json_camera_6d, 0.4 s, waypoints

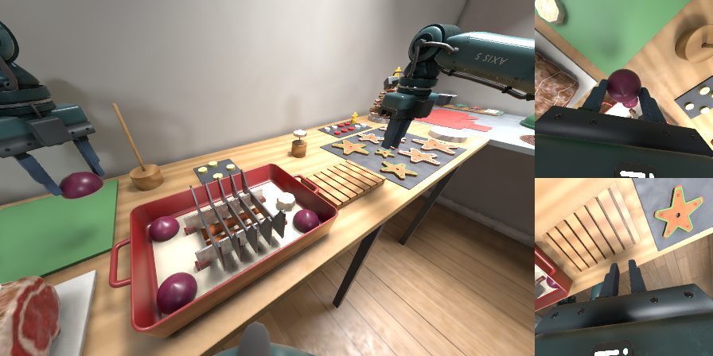R 327 -92 471, -1 82 57, 95 -17 26, 18. L -355 0 331, -1 82 57, 43 -51 75, 56. Base. Head -3 34. Camera 340, 0 -83 -56
{"right": {"position": [0.327, -0.092, 0.471], "rotation": [-0.307, -0.543, 0.781, 0.951, -0.167, 0.259], "gripper": 0.018}, "left": {"position": [-0.355, 0.000, 0.331], "rotation": [-0.905, -0.246, 0.347, 0.425, -0.512, 0.746], "gripper": 0.056}, "base": [0.000, 0.000, 0.000], "head": [-0.055, 0.600]}

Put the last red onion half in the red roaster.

{"right": {"position": [0.327, -0.092, 0.471], "rotation": [-0.307, -0.543, 0.782, 0.952, -0.166, 0.258], "gripper": 0.018}, "left": {"position": [-0.256, -0.005, 0.339], "rotation": [-0.942, -0.191, 0.276, 0.335, -0.529, 0.779], "gripper": 0.053}, "base": [0.000, 0.000, 0.000], "head": [-0.054, 0.600]}
